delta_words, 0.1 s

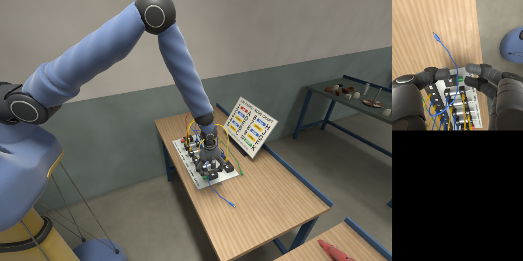R 62 789 741, 5 100 -1, -99 5 -11, 29, tips 0 -26 159, 15 25 160, -15 25 160. Base. Camera 1847, -1 57 82, 100 2 0

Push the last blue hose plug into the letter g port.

R right 36 down 37 near 27 tipnear 1 ccw 17 tipleft 1 open 1t500500500i500500500m500500500 B500500500
